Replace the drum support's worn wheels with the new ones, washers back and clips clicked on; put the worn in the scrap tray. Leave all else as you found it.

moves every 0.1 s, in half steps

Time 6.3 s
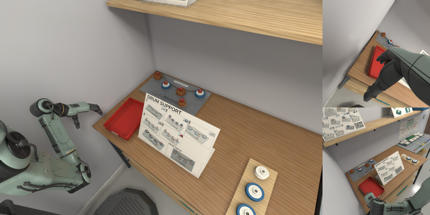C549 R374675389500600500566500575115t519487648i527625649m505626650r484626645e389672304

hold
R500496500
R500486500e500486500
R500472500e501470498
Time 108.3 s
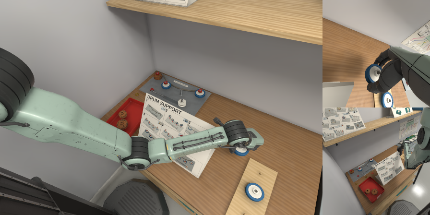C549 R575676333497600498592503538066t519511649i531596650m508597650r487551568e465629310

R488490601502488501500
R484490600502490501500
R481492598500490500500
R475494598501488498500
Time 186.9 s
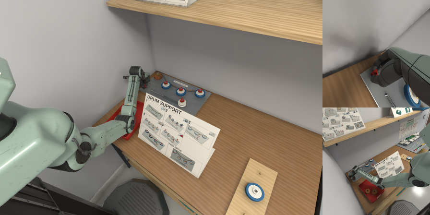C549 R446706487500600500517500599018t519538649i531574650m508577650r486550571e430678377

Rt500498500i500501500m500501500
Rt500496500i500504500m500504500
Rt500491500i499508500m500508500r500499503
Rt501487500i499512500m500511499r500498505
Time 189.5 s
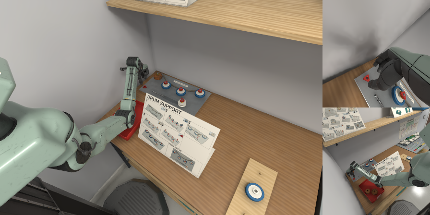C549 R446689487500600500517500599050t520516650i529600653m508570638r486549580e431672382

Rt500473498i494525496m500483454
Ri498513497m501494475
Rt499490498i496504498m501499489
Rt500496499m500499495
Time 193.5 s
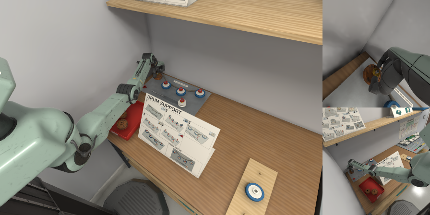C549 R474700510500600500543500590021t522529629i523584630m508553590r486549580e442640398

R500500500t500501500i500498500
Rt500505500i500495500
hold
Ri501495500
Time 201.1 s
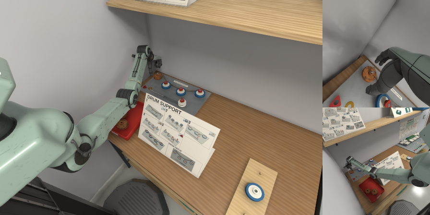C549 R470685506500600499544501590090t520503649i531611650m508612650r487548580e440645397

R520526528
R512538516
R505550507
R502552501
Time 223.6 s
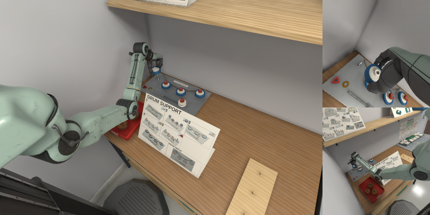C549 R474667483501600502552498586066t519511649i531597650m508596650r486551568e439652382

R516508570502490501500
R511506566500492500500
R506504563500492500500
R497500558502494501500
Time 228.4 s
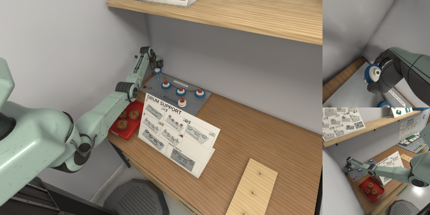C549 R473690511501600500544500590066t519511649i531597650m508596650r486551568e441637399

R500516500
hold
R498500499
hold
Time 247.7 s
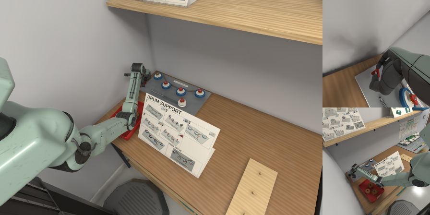C549 R449701490500600500514500599011t523534629i524577630m508552580r487549571e433673381

R552454543498518499500t500500499i500497499m500501499r500501499
R563458552500522500500m500501501r500500501
R570462556501526498500m500500502r500500502
R566470552501524498500t500502499m500500502
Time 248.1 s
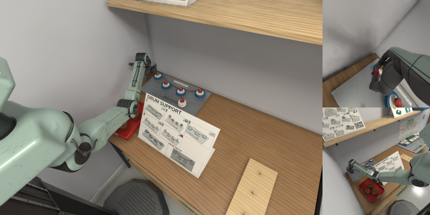C549 R460692499500600499527501596012t523534628i524576630m508553580r487550571e438657391

R554478545501520498500
R546486538503518500500i501496499m500500499r500500499
R537504530504514498500t500502499r500501498
R527522521503510497500m500500498
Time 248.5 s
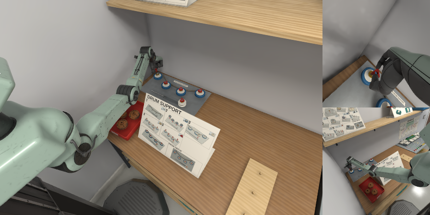C549 R473689509499600499542501591011t523534628i524576631m508553580r487550571e442640398

R514532512
R503530505m500500498r500500499
R499520502
Rt499501500i500497499m500501500
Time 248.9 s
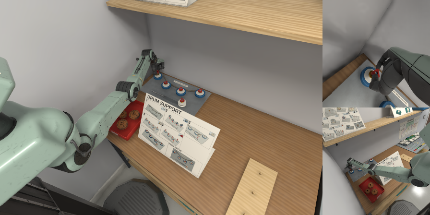C549 R474695511500600499544501590011t523534629i524576631m508553578r487551570e442637399

Rt499500500m500500502r500500501
Rm500500503r500499502
Rr500499503
R502502501t500501499m500500502
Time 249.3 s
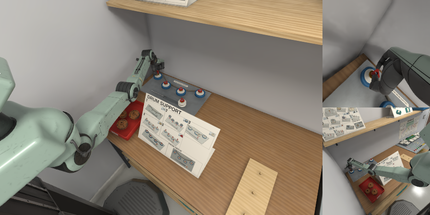C549 R474695511500600500544500590012t523534629i524576631m508553581r487550572e442637399

R502504501
R502506501
R502508501
R500508500
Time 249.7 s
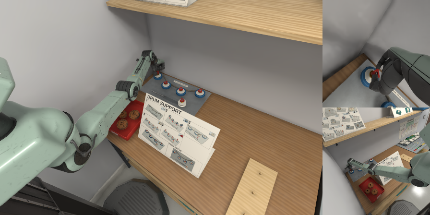C549 R475696511500600500544500590012t523534629i524576631m508553582r487550573e442636399

R501510498
R501512498
R500508500
R500504500
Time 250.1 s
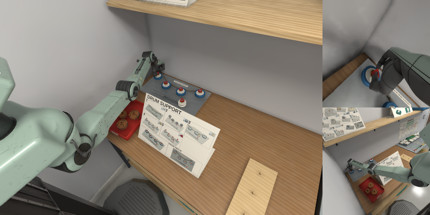C549 R475698511500600500544500590012t523534629i524576631m508553582r487550573e442636399

hold
hold
Ri500499499
Rt499500500i500499500
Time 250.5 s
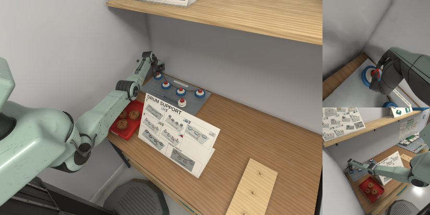C549 R475698511501600500544500590012t523534629i524576631m508553582r487550573e442635400

Rt500499500i500501500
hold
Rt500498500i500501500
Rt500498500i500501500
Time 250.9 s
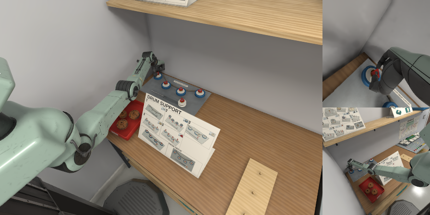C549 R475698511501600500544500590014t523532629i523578631m508553582r487550573e442635399

Rt500497500i500503500
Rt500499500m500500501r500500501
R500496500t500501500m500499504r500499504
R500490500m500499506r500499505
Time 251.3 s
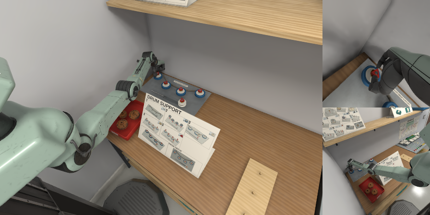C549 R475698511501600500544500590017t523530629i523580631m508553582r487550573e442636399

R498486499m500500505r500499505
R497486495m500500503
R497492495m500500502
Rr500500501
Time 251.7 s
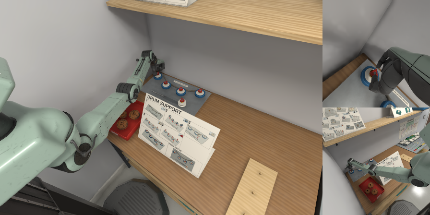C549 R474696511501600500544500590016t523532629i523581631m508552589r487548579e442639398

hold
hold
Rt500502500i500498500
Rt499505500i500495500
Ri500495500
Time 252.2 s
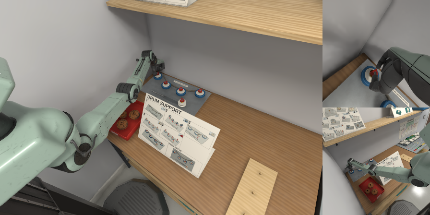C549 R474696511501600500544500590011t522535629i523577631m508552589r487548580e442639399

Ri501495500
Rt500502500
hold
Rt501502500
Rt501499499i500498499
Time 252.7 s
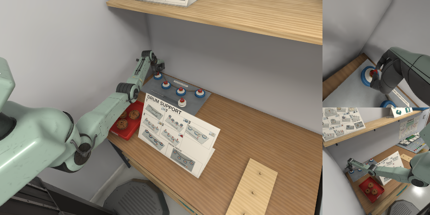C549 R474696511501600500544500590006t522538629i524574631m508552589r487548580e442639399

Rt500502498i500495498m500500498r500500498
Rt500501500i499500500m500500501r500500501
Rt500501500i500499500m500500501r500500501
R500504500t500501501i500502501r500500501
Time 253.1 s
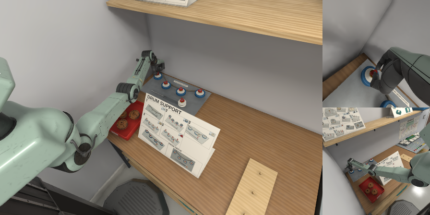C549 R474696511501600500544500590004t523539628i524572630m508552590r487548580e442639399

R500510500
R498516499
R500520497
R500526497
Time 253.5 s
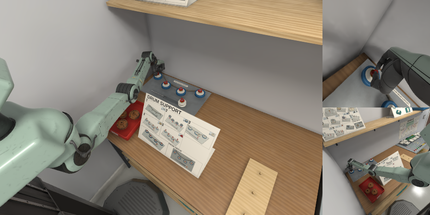C549 R474697511501600501544499590003t522540628i524572630m508552590r487548580e442639398

R500530500i499501501
R500530500
R500528497i499502502
Rt500499501
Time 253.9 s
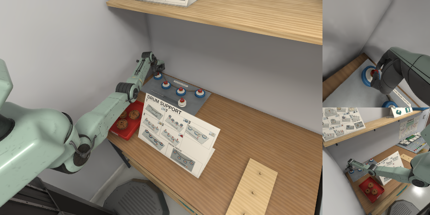C549 R474697511501600501544499590003t522540627i524572629m508552590r487548580e442638399

Rt500501500i500499501m500500498r500500498
R500526497t500502500i500499500m500500497r500500497
R500510497t500500501i499502501m500500498r500500498
R498496496t500494502i499507502m500500501r500500501
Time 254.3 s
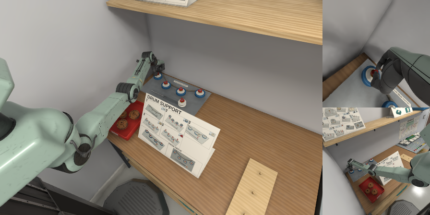C549 R474697511501600501544499590002t522541627i524572628m508552587r487548577e442638399

R500492497t500490502i498511502m500500502r500500502
R501492498t500490501i498510501
R502494501t500495500i499507500
R502500504i500502500
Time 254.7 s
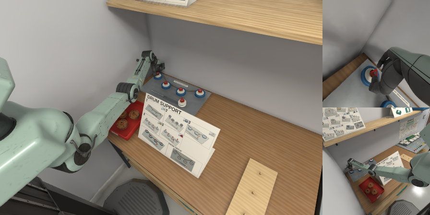C549 R474696511501600500544500590018t522530629i523583630m508552589r487548579e442638399

R502510504
R502516501i500499500
R502510501
hold
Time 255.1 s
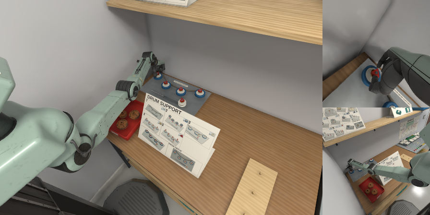C549 R475699511500600500544500590019t522530629i523583630m508552589r487548579e442636399

R500500500
hold
hold
hold
Rt500503500i500497500
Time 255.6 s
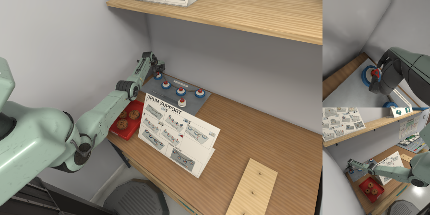C549 R475699511500600500544500590018t522530629i523583630m508552589r487548579e442636399

Rt500505500i500495500
hold
Ri500495500
Rt500497500i500495500
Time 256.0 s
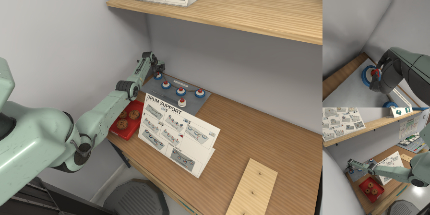C549 R475699511501600500544500590012t522534629i523577631m508552589r487548579e442636399

Rt500497500i500499500
Rt501503498i501497498m500500499r500500499
Rt501509497i501493496m500500496r500500496
Rt501511496i502490495
Rm500500496r500500496
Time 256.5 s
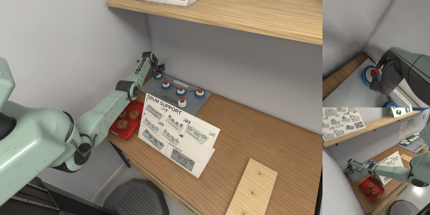C549 R475699511500600500544500590011t522534628i524576630m508552586r487548576e442636399

R500498500t501511496i502489495m500500496r500500497
R500494500m500500496r500500497
R500492500i502488495m500500496r500501497
R500488500m500500496r500501497
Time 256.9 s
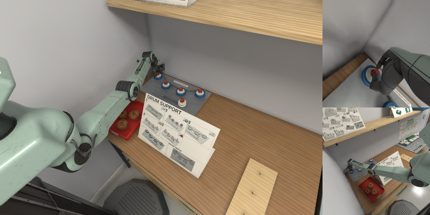C549 R475698511500600499544500590010t522535629i524576630m508552581r487549572e442636399

R500488500
R500488500m500501497r500501497
Rt501512495i502487494
hold
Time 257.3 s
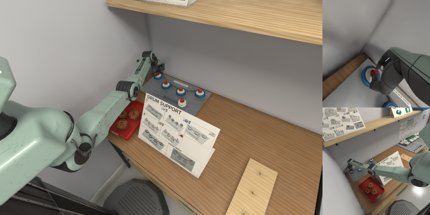C549 R475698511500600499544500590011t523535629i523576631m508553577r487550569e442636399

Rt501513494m500501499r500502499
Rt500507497i501494497r500501500
Rt500500499i500500499m500500501r500499501
Rt500499500i500501500m500499501
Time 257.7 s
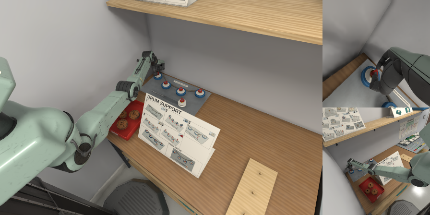C549 R475697511501600500544500590011t523534629i524575631m508554577r487550569e442636399

Ri500502500r500499500
Rt500498500i499504500m500499502r500499502
Rt500495500i499507500m500499507r500499506
Rt500494500i499507500m500499508r500499507
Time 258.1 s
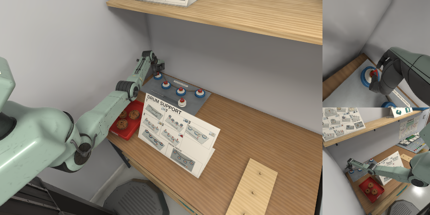C549 R475697511501600500544500590015t522532629i523580631m508552580r487549571e442636399

Rt500497499m500500507r500499507
Rm500500505r500500505
Rm500500504
R500492500
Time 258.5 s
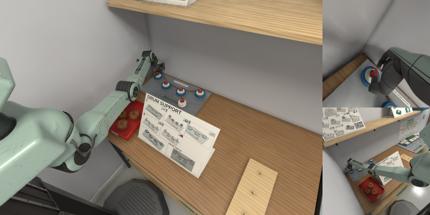C549 R475697511500600500544500590020t522528628i522584631m508552589r487549579e442636399

R498474499r500500501
R497458495
R491448486
R487444481499502502500
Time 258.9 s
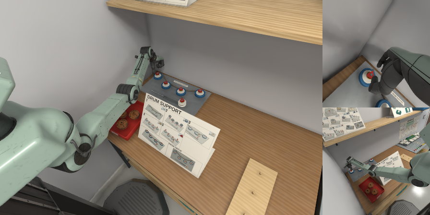C549 R474688510501600500544500590020t522528628i522584631m508552589r487549580e442640398

R484442476
R479438466
R476434458
R477428448
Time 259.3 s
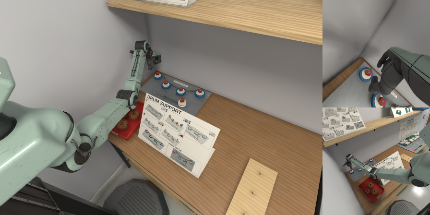C549 R469675503500600501545499589020t522528628i522584631m508552589r487549580e440648395

R479424439497502500500
R489428437497500500500
R500436436
R504450450
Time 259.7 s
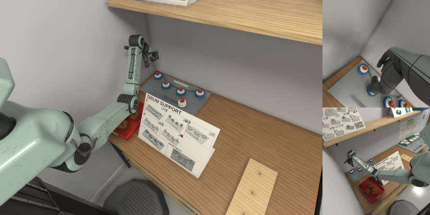C549 R467658488501600501545499589021t522528628i522584631m508552589r487549580e439653393

R502466470496498502500
R501482487
hold
hold
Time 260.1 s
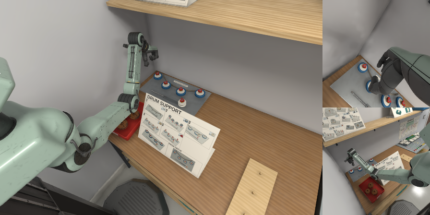C549 R467654485500600500544500590021t522528628i522584631m508552589r487549580e440653393

R501500498500500500500
hold
hold
hold
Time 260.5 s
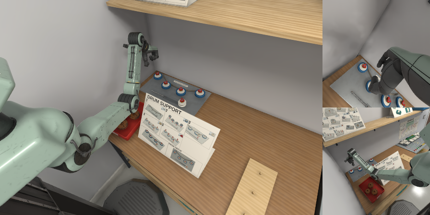C549 R467654485500600500544500590021t522528628i522584631m508552589r487549580e440653393

hold
hold
hold
hold
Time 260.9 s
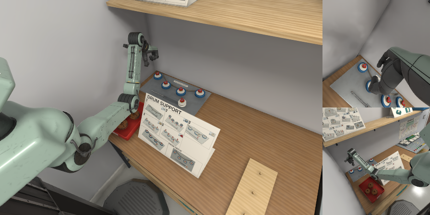C549 R467654485500600500544500590021t522528628i522584631m508552589r487549580e440653393

hold
hold
hold
hold
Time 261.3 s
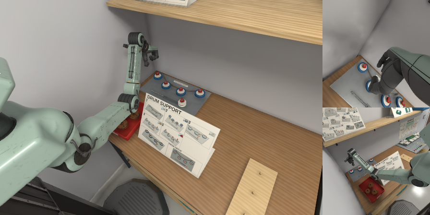C549 R467654485500600500544500590021t522528628i522584631m508552589r487549580e440653393

done
